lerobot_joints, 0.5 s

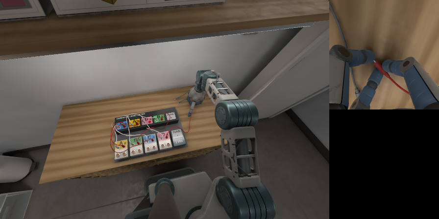R joints -41 -41 56 60 0 65 -153, 250 617 20, 0 0 -100, -56 -83 0, 122, tips 0 -35 157, 9 0 158, 0 106 151, -16 0 160. Torso joints 521. Base. Head 78 60. Camera -46 228 696, 10 49 -87, 98 -21 0
{"j1.pos": -41.4, "j2.pos": -41.1, "j3.pos": 55.6, "j4.pos": 59.8, "j5.pos": -0.2, "j6.pos": 64.6, "j7.pos": -153.1, "grip.pos": 76, "thumb_x.pos": 0.0, "thumb_y.pos": -35.0, "thumb_z.pos": 156.8, "index_x.pos": 8.9, "index_y.pos": 0.0, "index_z.pos": 158.0, "middle_x.pos": 0.0, "middle_y.pos": 105.9, "middle_z.pos": 150.8, "ring_x.pos": -16.3, "ring_y.pos": 0.0, "ring_z.pos": 159.8, "t1.pos": 521.2, "forward.pos": 0.0, "left.pos": 0.0, "turn_left.pos": 0.0, "pan.pos": 78.1, "tilt.pos": 60.0}

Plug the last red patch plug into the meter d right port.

{"j1.pos": -40.9, "j2.pos": -41.9, "j3.pos": 54.7, "j4.pos": 58.4, "j5.pos": -0.3, "j6.pos": 66.9, "j7.pos": -169.0, "grip.pos": 75, "thumb_x.pos": 0.0, "thumb_y.pos": -32.9, "thumb_z.pos": 157.8, "index_x.pos": 10.0, "index_y.pos": 0.0, "index_z.pos": 155.9, "middle_x.pos": 0.0, "middle_y.pos": 105.6, "middle_z.pos": 150.9, "ring_x.pos": -10.8, "ring_y.pos": 0.0, "ring_z.pos": 157.9, "t1.pos": 521.2, "forward.pos": 0.0, "left.pos": 0.0, "turn_left.pos": 0.0, "pan.pos": 78.0, "tilt.pos": 60.0}
